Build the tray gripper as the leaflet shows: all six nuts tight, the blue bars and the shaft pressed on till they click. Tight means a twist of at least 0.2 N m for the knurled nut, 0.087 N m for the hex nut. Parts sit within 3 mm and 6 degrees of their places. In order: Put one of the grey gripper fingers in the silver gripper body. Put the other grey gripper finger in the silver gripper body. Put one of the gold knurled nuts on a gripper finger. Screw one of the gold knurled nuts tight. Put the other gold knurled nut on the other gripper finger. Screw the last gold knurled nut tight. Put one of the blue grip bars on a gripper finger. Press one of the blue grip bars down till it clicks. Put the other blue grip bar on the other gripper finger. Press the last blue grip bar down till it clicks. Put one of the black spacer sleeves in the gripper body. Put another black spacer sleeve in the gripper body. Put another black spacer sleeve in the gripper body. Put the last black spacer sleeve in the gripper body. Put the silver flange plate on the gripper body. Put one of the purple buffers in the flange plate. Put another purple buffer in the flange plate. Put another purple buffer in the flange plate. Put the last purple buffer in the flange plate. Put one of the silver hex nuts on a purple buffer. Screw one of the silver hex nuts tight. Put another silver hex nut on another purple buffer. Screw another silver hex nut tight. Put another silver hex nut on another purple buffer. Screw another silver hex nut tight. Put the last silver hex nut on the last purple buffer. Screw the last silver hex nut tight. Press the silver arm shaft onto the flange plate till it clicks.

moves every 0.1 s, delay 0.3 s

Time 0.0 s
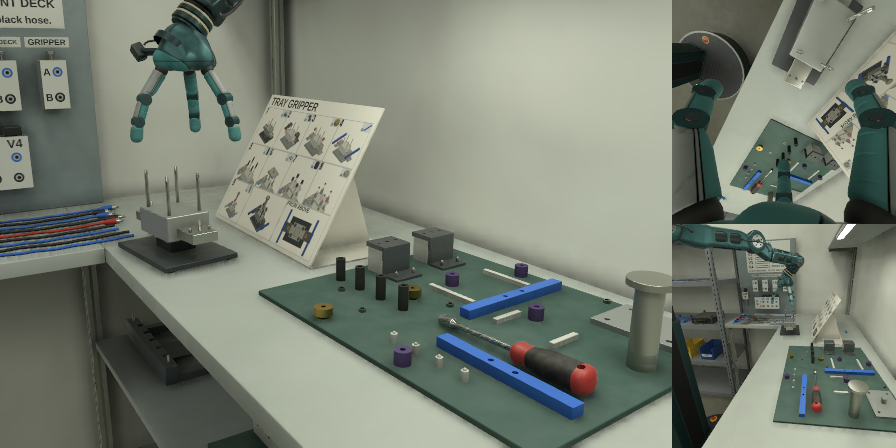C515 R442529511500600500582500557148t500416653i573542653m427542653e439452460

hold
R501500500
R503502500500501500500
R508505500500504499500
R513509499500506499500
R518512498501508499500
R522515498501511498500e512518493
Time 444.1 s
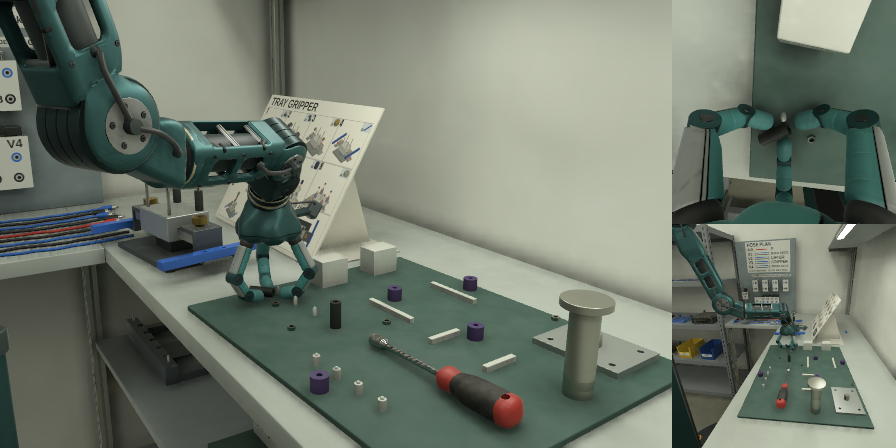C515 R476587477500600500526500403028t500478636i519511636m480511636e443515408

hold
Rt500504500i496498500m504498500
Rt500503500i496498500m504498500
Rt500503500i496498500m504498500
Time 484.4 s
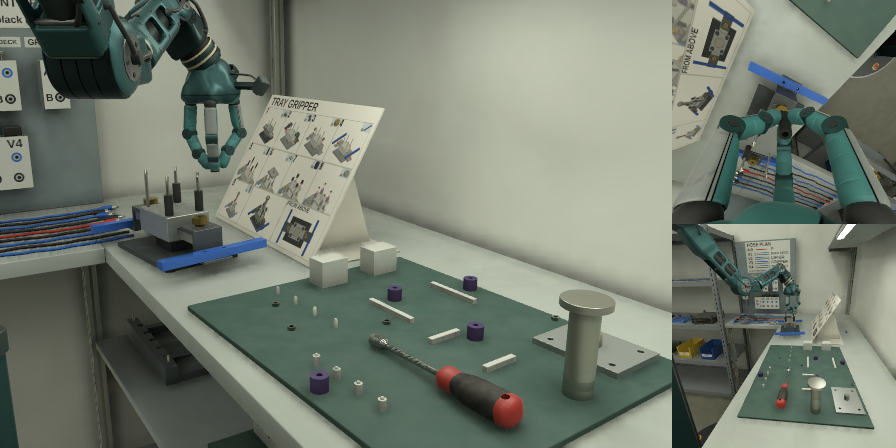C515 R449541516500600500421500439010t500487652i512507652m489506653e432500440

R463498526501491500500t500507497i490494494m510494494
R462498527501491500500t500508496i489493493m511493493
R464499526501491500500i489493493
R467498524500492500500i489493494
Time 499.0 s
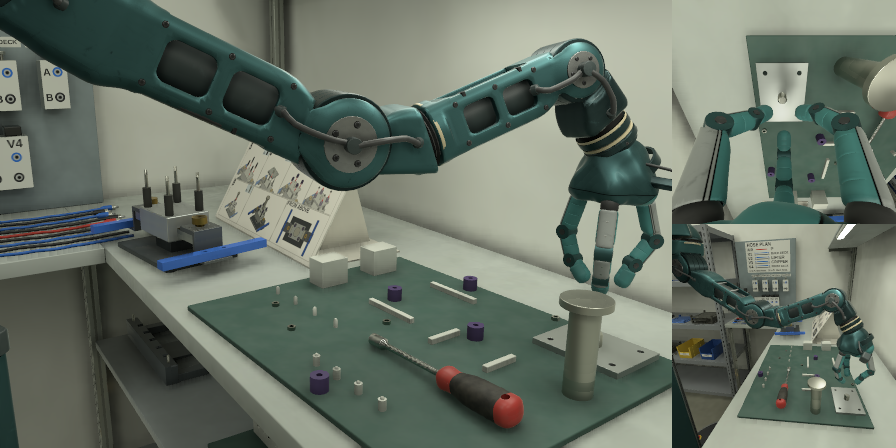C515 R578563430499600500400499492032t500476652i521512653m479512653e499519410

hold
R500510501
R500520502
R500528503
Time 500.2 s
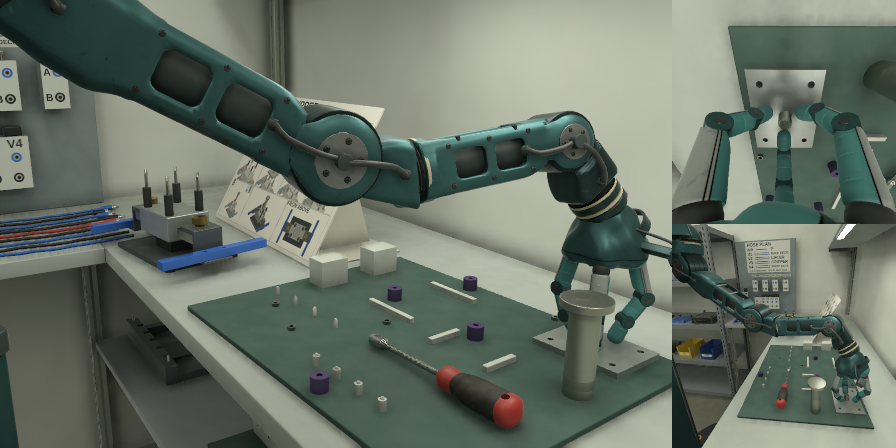C515 R578580431500600501400500492032t500476652i521512653m479512653e497523409

hold
Ri495497500m505497500
Rt500505500i495497500m505497500
Rt500505500i495497500m505497500
Ri495497500m505497500
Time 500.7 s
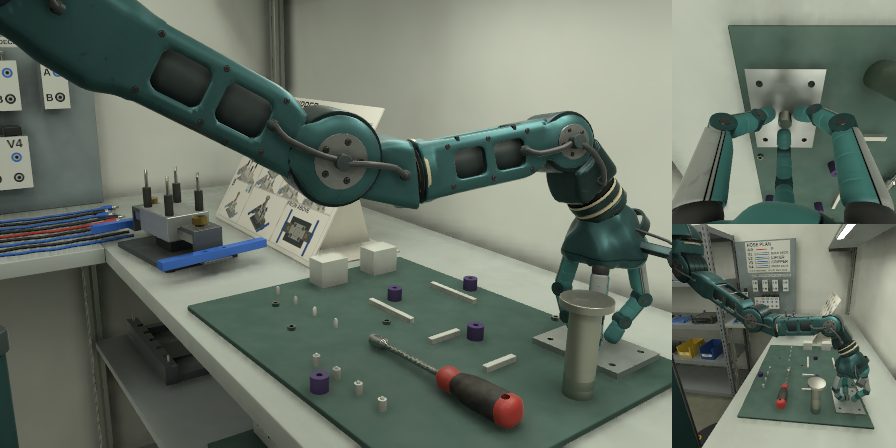C515 R578580431501600501400501492024t500480652i518510653m483510653e497523409

Rt500505500i500500499m505497499
Rt500499500i500500499
Rt500512494i483490490m516491490
Rt500521487i471483480m526485480
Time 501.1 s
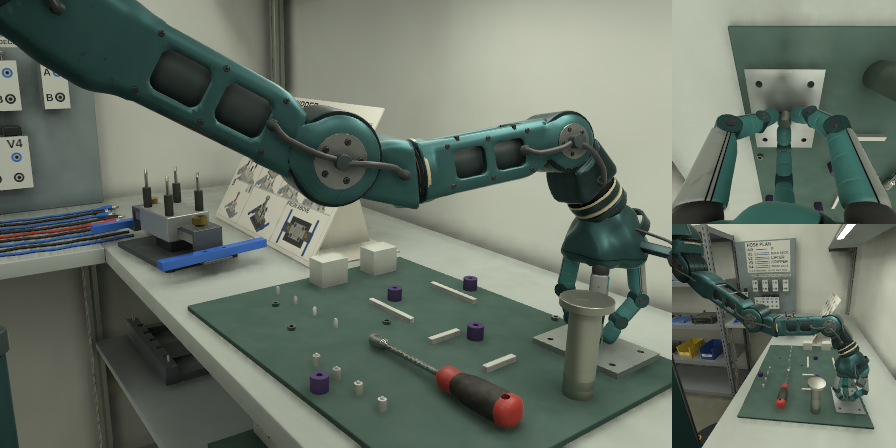C515 R578580431501600501400501492015t500484653i514508653m488507653e497523409

Rt500523486i469482478m528484478
hold
Ri471483479m526485480
hold
R500498500
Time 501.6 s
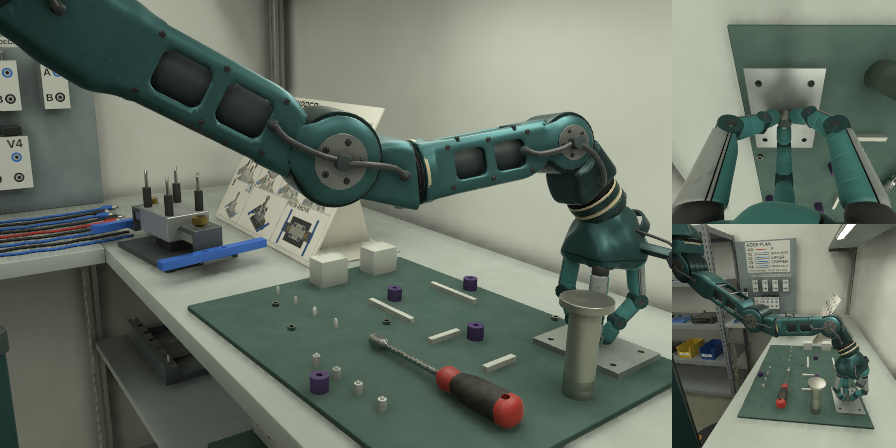C515 R578581431500600500400500492010t500486651i513508652m490506652e497523409

R500491500
R500483500
R500472500500500500500
R499462500t500523486i469482477m528484478
R498452502t500526483i466480472m531483474
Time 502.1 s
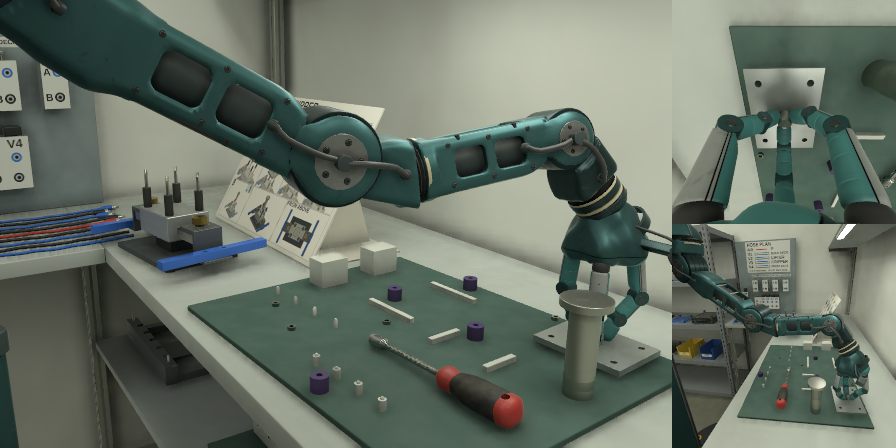C515 R578579431500600500400500492010t500486651i513508652m491505651e497523409

R494448507t500529481i463478468m534481470
R483455519t500530480i462477466m535480468
R471468530499499501500i462477466
R461482538499499501500i462477466m534481468
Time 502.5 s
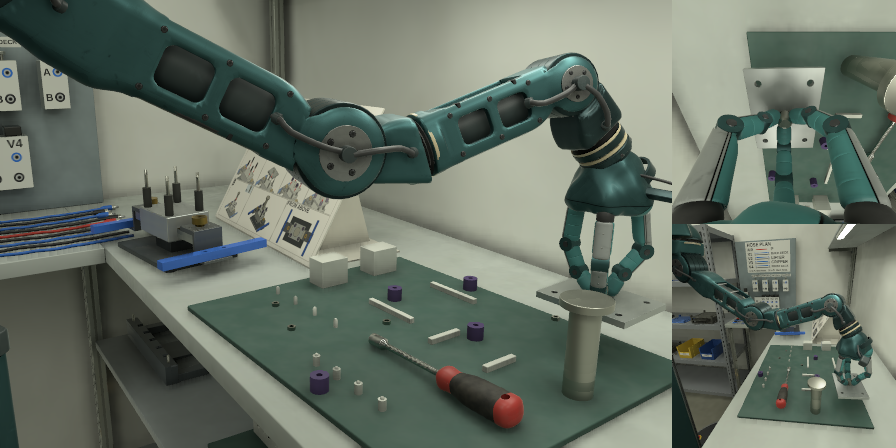C515 R578562432501600501400501492010t500487651i513508652m491505651e498521410

R458489541
R457495541
R457497540500499501500
R456498539
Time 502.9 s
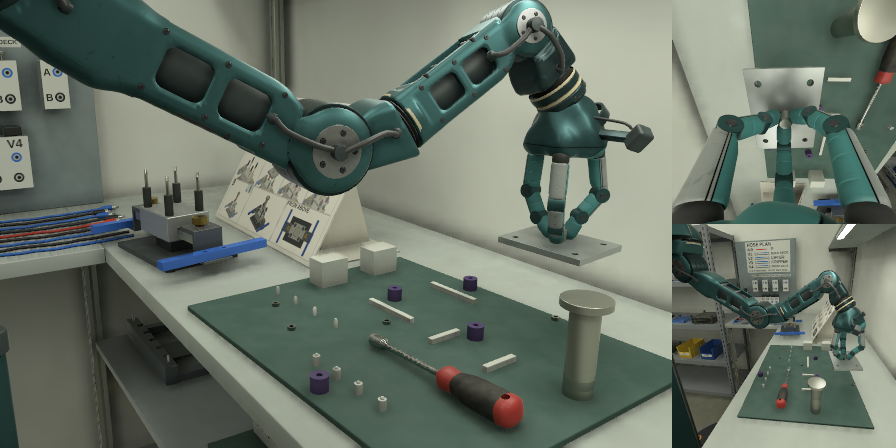C515 R566550444501600500400501491009t500487651i513508652m491505651e495522416

R456498538
R454498537500499500500t501529479i462477465m534481468
R453497535i462477465m534481468
R450496531i462477465m534481468
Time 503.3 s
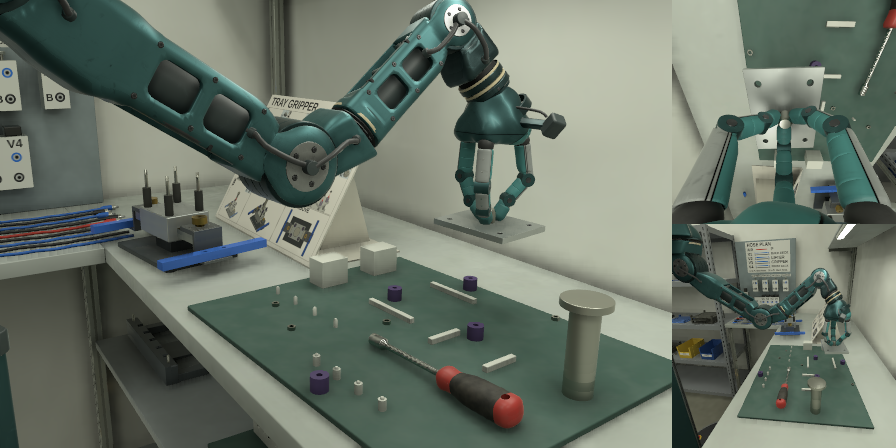C515 R548549461500600500400500490009t500487651i513508652m491505651e486527426

R449494527500499500500t501529480i462477466m534481469
R447494522501499499500t501529480i462477466m534481469
R446492520502499499500t501529480i462476466m534481469
R445492517504499498500t501529480i462476466m534481469
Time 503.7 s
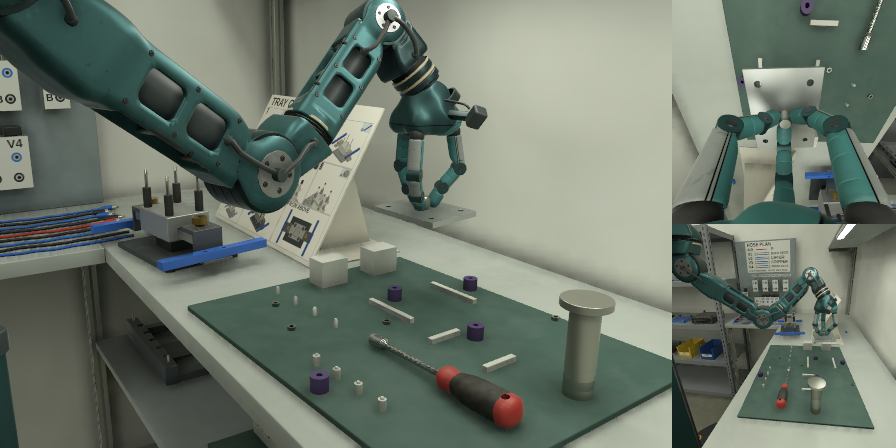C515 R528548475501600500401501489009t500487651i513508652m491505651e475531434

R444492515506499496500t501529480i462476466m534482469
R444493514509499495500t501529480i463476466m534482469
R444492514511499495500t501529480i463476466m535482469
R446492515512499496500t501529480i462476465m535482469
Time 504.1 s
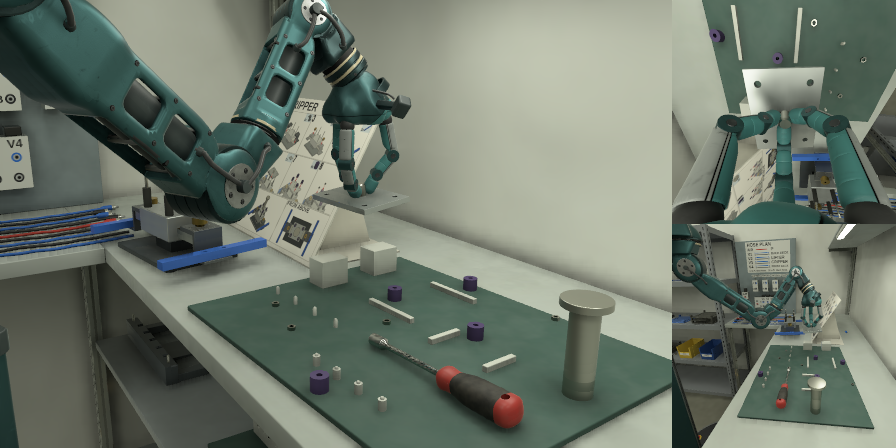C515 R506545483505600505401505488009t500487651i513508652m491505651e463536440

R448493517511499498500t501529480i462476465m535482469
R452494521509499500500t501529480i462476465m535482469
R456495525507499501500t501529480i463476466m535482469
R460496528504499502500t501529480i463476466m535482469
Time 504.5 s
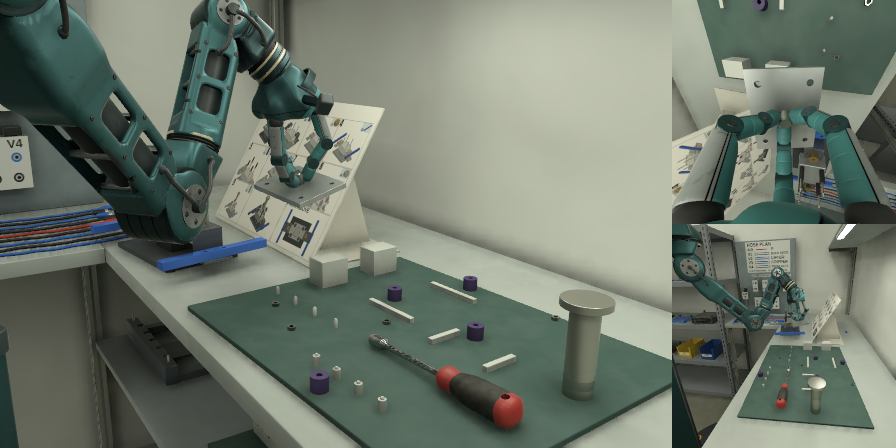C515 R483542490512597521402514488009t500487651i513508652m491505651e448542440

R462497530502498503500t501529480i463476465m535482469
R465498532500498503500t501529480i462476465m534482469
R466499533498499503500t501529480i462476465m534482469
R467499534495499504500t501529480i462476465m534482469
